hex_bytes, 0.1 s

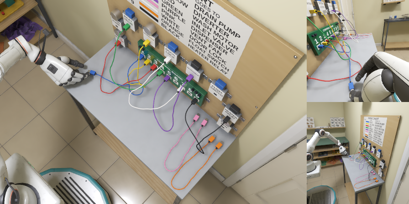R -345 1314 710, 51 78 37, 58 1 -82, 17, tips 21 40 177, 21 93 178, 9 61 105, -14 57 94, -30 56 85. Base. Camera 1368, -1 92 38, 100 1 0

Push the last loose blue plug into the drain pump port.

8008157FE881809755E09800800800800800800800800800800800800800800800800800800
